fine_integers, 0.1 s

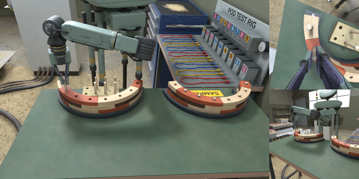R 405 -413 125, 1 -1 -100, 5 100 -1, 10. Base. Camera 1244 -490 636, -72 38 -58, 44 90 4
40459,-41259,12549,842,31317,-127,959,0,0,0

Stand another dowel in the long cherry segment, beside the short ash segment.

40457,-41265,10040,860,31344,-58,14,-18,-6,0
